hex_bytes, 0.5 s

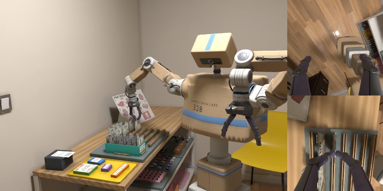R -77 525 1961, 14 98 14, 92 -7 -38, 0, tips 0 -7 146, 0 7 147. L 359 363 997, 0 100 0, -64 0 77, 126, tips 0 75 146, 0 -74 147. Base. Camera 659, -1 18 98, 100 5 0

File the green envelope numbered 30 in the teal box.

817805798800800800FFF8008DB7748006DB710800800800800800800000800800800800800800800800800
